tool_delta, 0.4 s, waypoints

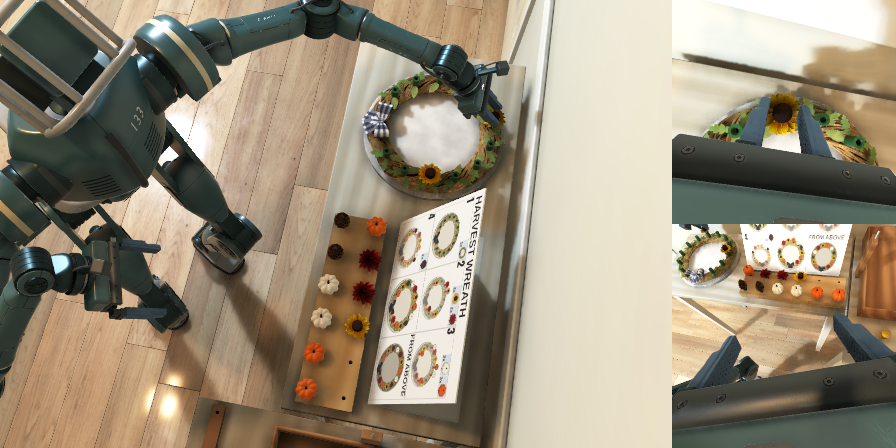R -341 1210 363, 75 65 12, 18 -3 -98, 110. L 340 1467 837, 59 79 -14, -23 0 -97, 33. Base. Camera 2336, -2 93 36, 100 2 0

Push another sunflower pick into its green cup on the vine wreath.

R501500500 L503500490500500500501 B500500500
